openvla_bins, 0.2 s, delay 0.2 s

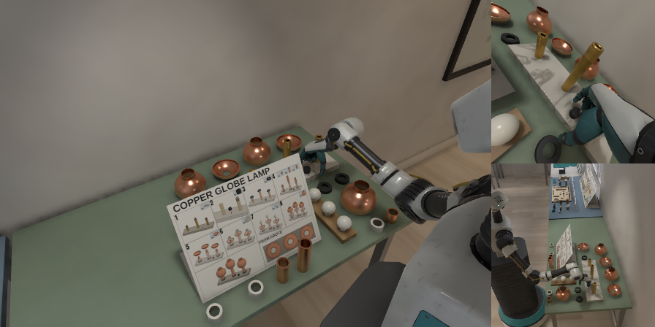R 249 18 1189, -3 83 56, -80 -35 49, 50, tips 15 2 125, 15 91 126, 6 44 74, -10 40 66, -21 39 60. Base. Camera 857, -5 -77 -64

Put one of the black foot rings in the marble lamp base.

145 138 130 108 127 152 127 128 129 128 128 126 128 128 128 128 128 128 128 128 128 128 128 128 128
